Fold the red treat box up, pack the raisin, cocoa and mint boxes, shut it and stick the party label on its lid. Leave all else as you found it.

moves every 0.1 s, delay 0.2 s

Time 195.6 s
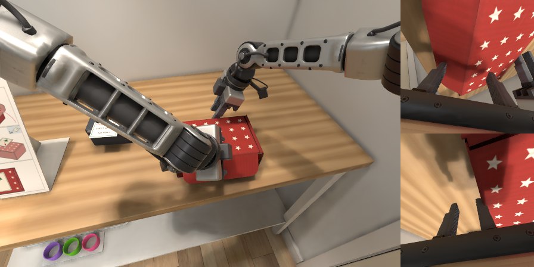C548 R507605365462592505506508400032e571529310 L510602324535579550495448585074e435512300 E495548

L499490509
hold
hold
hold
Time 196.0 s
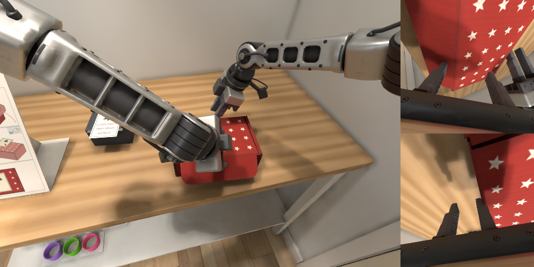C548 R507605365462592505506508400032e571529310 L510598326535579551495447585072e434509299 E495548

hold
L497500496499496500505
L496502488496493500517
L497506485491495500500
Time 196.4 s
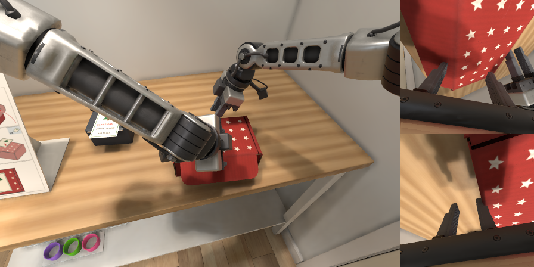C548 R507605365462592505506508400032e571529310 L510598326535578551495447585072e434509299 E495548

L500507489487498499513e500496499
L501507492485500498500e501493498
L501507492485500498508
L501506493487500499500
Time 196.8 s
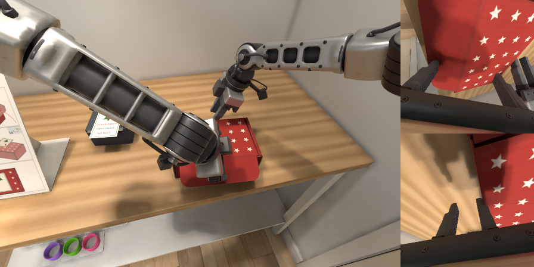C548 R506605364462593504506507400034e571529310 L509600320533585540488461591101e434508299 E495548

L501504494489500499500
L501502497494500499500
hold
hold
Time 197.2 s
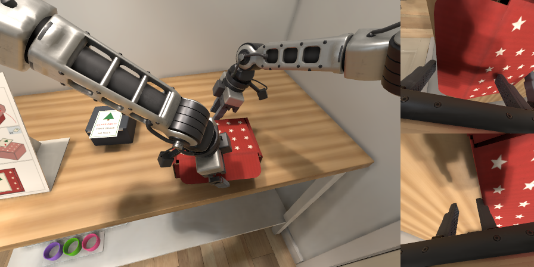C548 R506605364462593504506507400034e571529310 L510602318534591525488478597110e434507298 E495548

R493500498500496500500 L499504499504500501500
R486500497500494500500 L499506500509501501500
R489501497500496500500 L498504505507500500500
R496501499 L498501511504500500500e502500500
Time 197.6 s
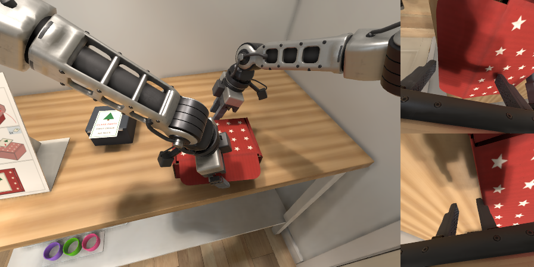C548 R504605363462592503510507401034e569530311 L509603318534590529488474596110e435509299 E495548

R500501499500499500500 L498499516507500501500
L498496519512500502500
R499501497 L497494522509499501500
L497493521503499500500
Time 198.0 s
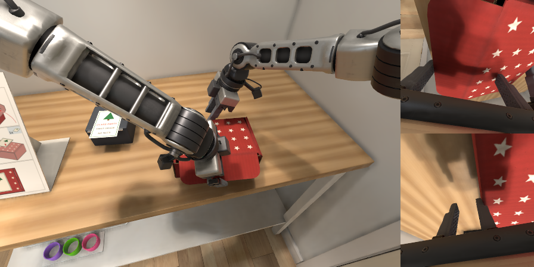C548 R503605364462592503512508401032e568530311 L509603321534587535489466594110e435509299 E495548

L497490518495499500500e497490497
L497488515490499500491e494490497
L498488515491499499500e492496498
L498493511493500499490
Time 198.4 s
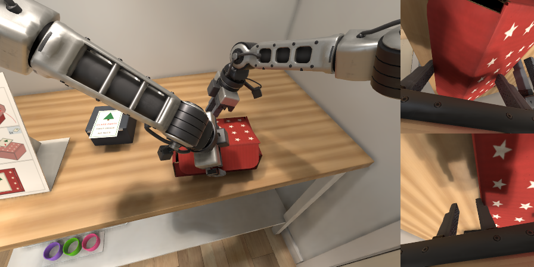C548 R503605364462592503512508401032e568530311 L508600327533586539489463592110e434508299 E495548

L499496512498500499490
L499500510502500500490
L499501507502500500490
hold
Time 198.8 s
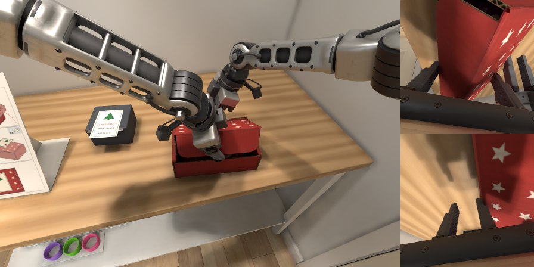C548 R503605364462592503512508401033e568530311 L508595333534588533489469594087e432506298 E495548

L500502501499499500503
hold
L500501501
R500500500500500500500 L500500500500500500500
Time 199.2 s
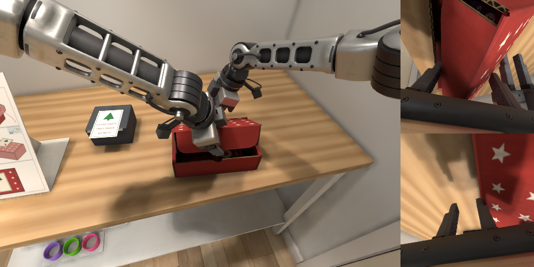C548 R503605363462592502512508401033e568530311 L507596333533588534489467594087e432506298 E495548

hold
hold
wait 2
L500501500499500500495
L500503501493500499500
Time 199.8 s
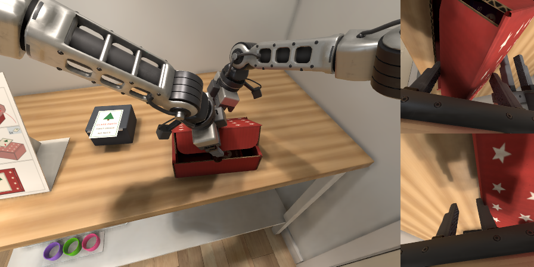C548 R503605363462592503512508401033e568530311 L507596333533588534489468594087e432506298 E495548

L500506500486500498500
L500509498484500498500
R500500501 L500511494485500499507
R503495506 L501510492488500499500
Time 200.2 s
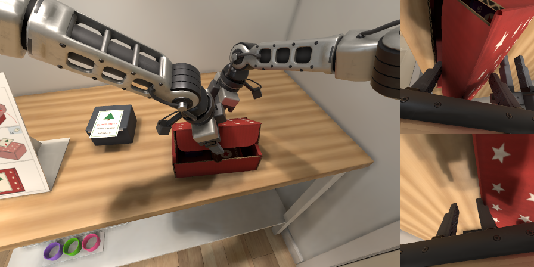C548 R503605364462592503512508401033e568530311 L507595335535590528488475596085e431508298 E495548

R506489511 L501507493490500498510
R512483513 L501509492490500499500
R519481512499500500500 L501511492491500499505
R525481510 L501514492492500500500
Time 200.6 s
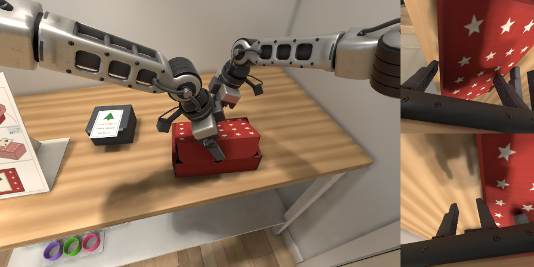C548 R504602366462593502512507401034e568529311 L508597333537592513488491599103e428515300 E495548

R526482506 L501511495494500499500
R527484500500500501500 L501510495495500500500
R528486497501501502500 L501509496
R529490493501502504500
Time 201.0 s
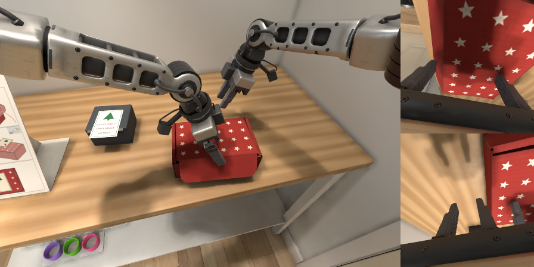C548 R515594370462592502512507401034e575526309 L508601331538592505488499599108e428519300 E495548

R528493489500502505503 L500507496
R527495486501501506500 L499497496497501500500
R526496485501501506504 L495484495498500501487
R526497484501502506500 L482472495503499502500e486472492
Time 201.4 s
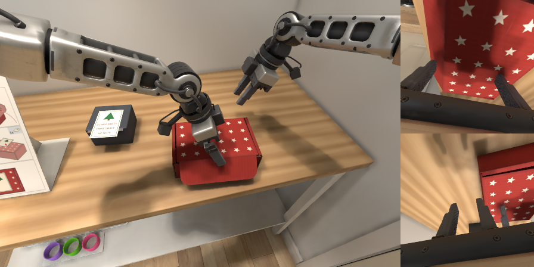C548 R526590367457590504509508401034e586525304 L508601331537593506487499599108e428519300 E495548

R525496484501502506500 L467469494507498504485
R521497487500502505500 L457475492509497506500
R514498491500501504500 L453482492511497507485
R507500495 L451487492512497507500
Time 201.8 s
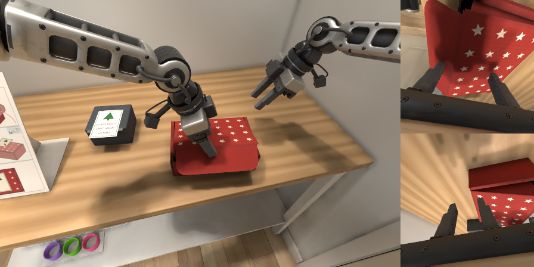C548 R538588359448585507505511401038e602526293 L498590328533594512485492599081e419504294 E495548

L450490491512496507486e465485476
R500500500e499496500 L449492491511496507500e458501477
L448493493511497508488e455510475
L448494495511497508500e456517473
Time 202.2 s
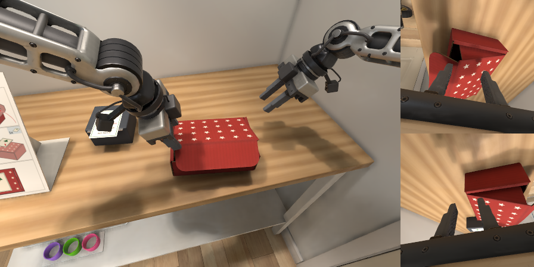C548 R541587357446584507505512401038e604526291 L476584324522593531482473595052e403497283 E495548

L449497497511497509495e458521472
L449502503509498510500e462526473
L449507508507499510500e469529474
L451512513509499510500e474529476
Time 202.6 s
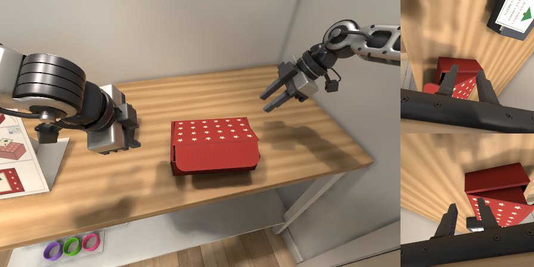C548 R541587357446584507505512401038e604525291 L456582322511589545482457589035e389503274 E495548

L456514515511500510500e480531479
L465512513511500509500e485524483
L475508509509500506500
L487504505506500503500
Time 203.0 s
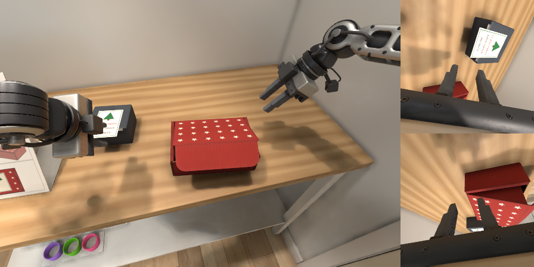C548 R541587357446584507505512401038e604525291 L436586327498582557489444582035e377516263 E495548

hold
hold
hold
hold
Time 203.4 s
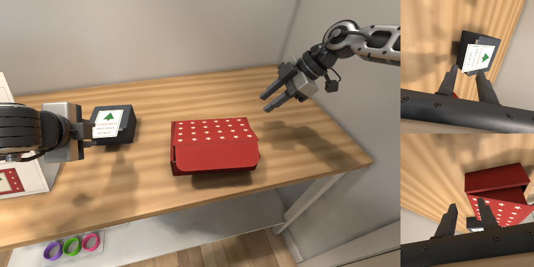C548 R541587357446584507505512401038e604525291 L429589329493577564492436576035e374520259 E495548

R494502505500500498500 L512498496497502497512
R487504510499500497500 L525497492494504493533
R481505514499499495500 L537496488491505490500
R478506517499499494497 L544495486489507488520e509490514
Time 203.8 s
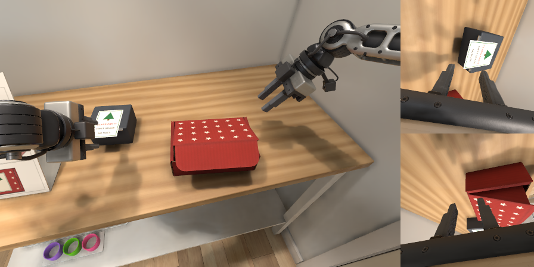C548 R539588359448585507505511401038e603525292 L432588328497578562492438578061e375520260 E495548

R477506518499499493500 L547494484488508487500e512490516
R476507518499499493500 L549494485488507486517e512492517
R475508516499500494500 L552496486489507487500e517496523
R474511512499500495500 L555498488491506489505e523497529
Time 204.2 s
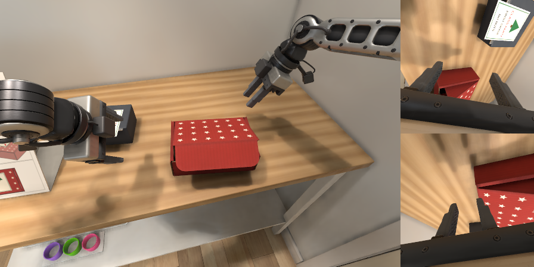C548 R528591367457590504508508401035e587525304 L454585321520587546490456589105e380516268 E495548

R474514506500500497500 L557501491493504492500e531499535
R474516501500500498500 L556504495496503495500e538502537
R474516498 L555507500e543505537
R473517495 L554510503e548508535
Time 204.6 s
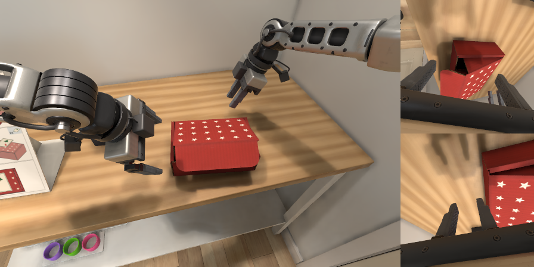C548 R518596370462592503508507401035e577527308 L475586317533588535491466594110e389515278 E495548

R474517493 L553514506e551511531
R475514491 L549517508e547513524
R481510491 L536515508
R488507494 L522511507
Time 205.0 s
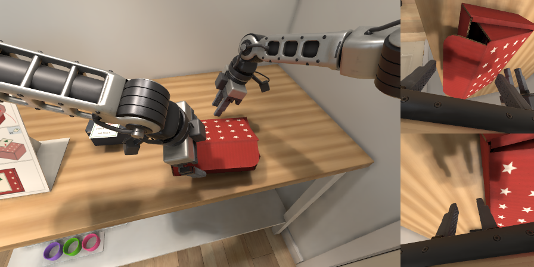C548 R505603367462592503508507401035e568530311 L501592320534588534491467594110e414519296 E495548

R494502497 L510505505
hold
R500500500
hold
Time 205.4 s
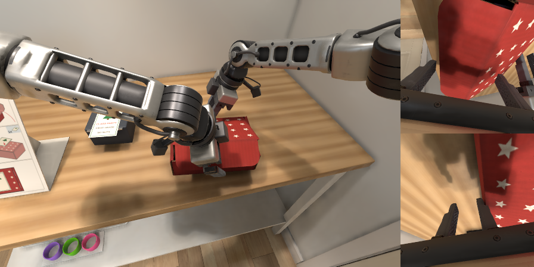C548 R502605365462592503508507401035e567530311 L507594322534587534491467594110e421522299 E495548

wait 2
R500500498500499500500 L500501503495500500500
R500500496 L500501506491499499500
R500500497500499500500 L500501511493499499500
L499501516
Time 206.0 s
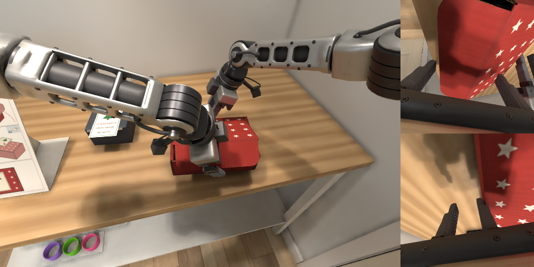C548 R502605365462592503509507401035e567531311 L507594322534588532491469595110e421522299 E495548

L499501518
L498502517500500500491
L498502515
L499501514502500500479
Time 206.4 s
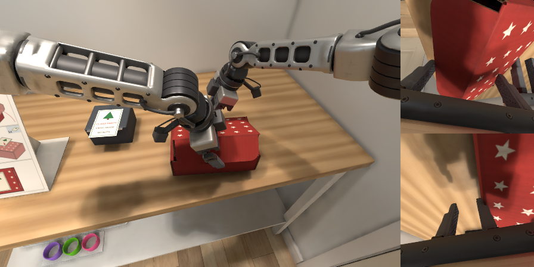C548 R502605364462592503510507401034e567530311 L507595328535590526490475596110e421523299 E495548

L499501513504500500500
L499503509504500501497
L499502508500499500500e503499501
L499502504495499499500e503499501
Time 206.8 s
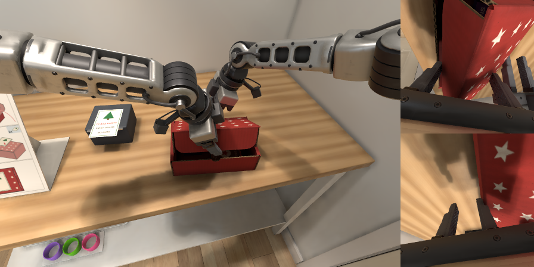C548 R502605364462592503510507401034e567530311 L506595334535589529491473596087e421524299 E495548

L500503502492500499500
R500500499 L500504500492500500500
L500506498492500500500
L501507496492500499500
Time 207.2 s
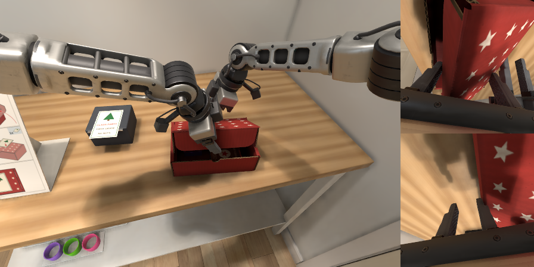C548 R502606364462592503510507401034e567531311 L506596336535590525490477597086e422525299 E495548

L501508494492500499500
L500507495493500499500
L500506496495500500500
hold
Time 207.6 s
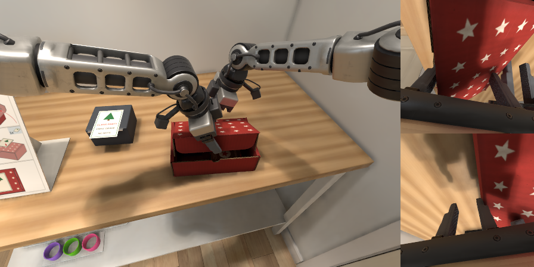C548 R502606364462592503510507401034e567531311 L506597336536592517490486599086e423527300 E495548

hold
hold
L500506496496501500500
L501506495495501500500
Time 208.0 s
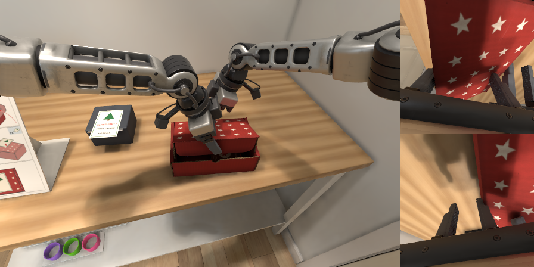C548 R502606364462592503510507401034e567531311 L506598335537592515490488599086e422527300 E495548

L501507494495500500500
L501508493494500500500
hold
hold
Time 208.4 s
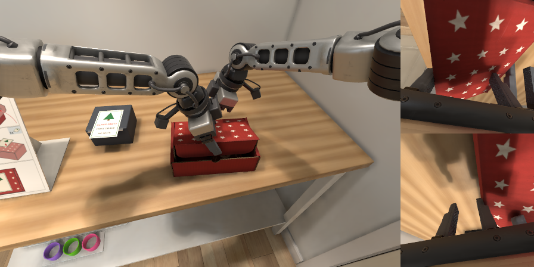C548 R502606364462592503510507401035e567531311 L506598335537592512490491599088e423528300 E495548

hold
R503495506 L501508493494501500504
R507489512 L501508492493501500512
R513483514500501500500 L501509492493500500500
R519481513 L501506493494500500508
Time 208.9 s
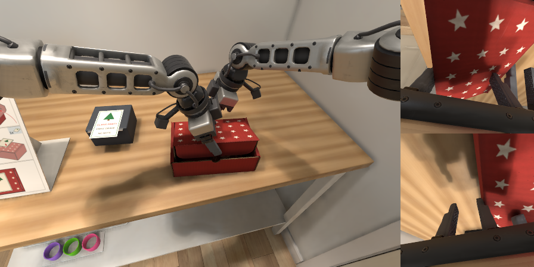C548 R503605365462592503510507401035e567531311 L506598334537592511491492599091e423528300 E495548

R524480510 L501506492495500500500
R525481505 L501507493495500500500
R527483500501500501500 L501508494
R528486496501501502500 L501508495496501500500
